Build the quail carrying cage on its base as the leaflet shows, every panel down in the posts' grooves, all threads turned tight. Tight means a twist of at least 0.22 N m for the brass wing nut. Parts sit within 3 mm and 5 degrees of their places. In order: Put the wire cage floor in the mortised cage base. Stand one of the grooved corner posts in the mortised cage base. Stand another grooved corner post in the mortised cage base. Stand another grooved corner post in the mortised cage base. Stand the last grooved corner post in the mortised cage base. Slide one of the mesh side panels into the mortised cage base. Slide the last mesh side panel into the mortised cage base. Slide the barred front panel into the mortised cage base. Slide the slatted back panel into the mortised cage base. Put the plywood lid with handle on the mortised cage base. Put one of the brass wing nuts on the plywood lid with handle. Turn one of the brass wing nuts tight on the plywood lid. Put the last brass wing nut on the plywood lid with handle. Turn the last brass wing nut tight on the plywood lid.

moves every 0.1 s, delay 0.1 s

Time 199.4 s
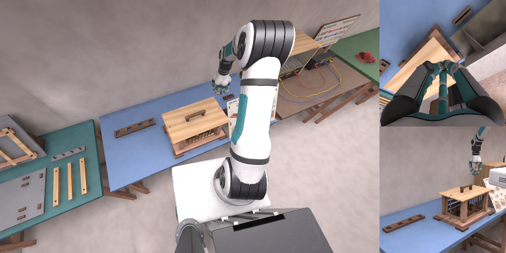C561 R545677411500600500531500405009t500494646i509499650m508513646r492513645l490499647e542554329

B477548500
B478546500
B480544500
B481540500
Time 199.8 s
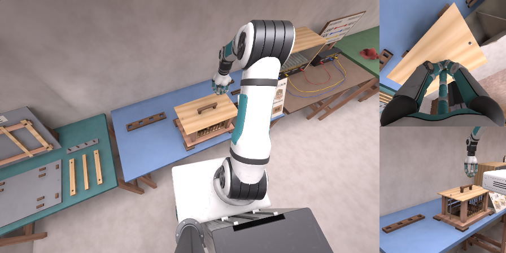C561 R546677411500600500531500405009t500494646i509498650m508513646r492513645l490499647e542554329

B483537500
B485533500
B487529500
B488524500
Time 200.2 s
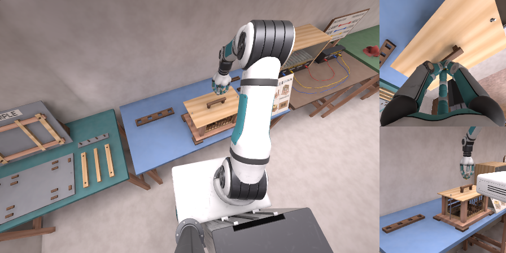C561 R546677411500600500531500405009t500494646i509498650m508513646r492513645l490499647e542554329

B490520500
Rr505494496 B493515500
B495510500
B497505500
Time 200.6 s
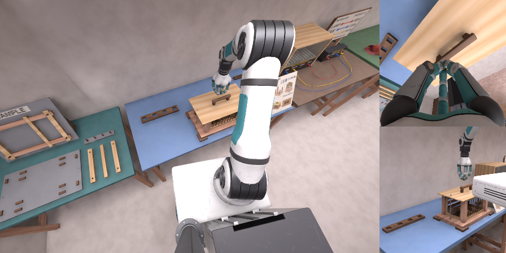C561 R546677411500600500531500405009t500494646i509498650m508513646r492513645l490499647e542554330

hold
Rm496486493
hold
hold
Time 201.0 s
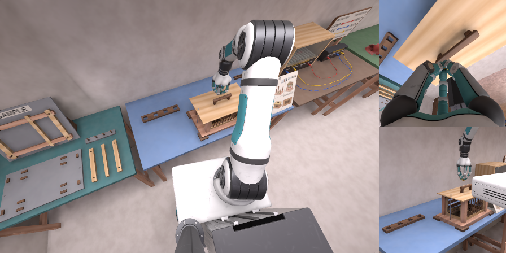C561 R545677411500600500531500405009t500494646i509498650m508513646r492513645l490499647e542554329

R510500501500492500500
R522499503500483500500
R530499504500478500500
R533499505500475500500
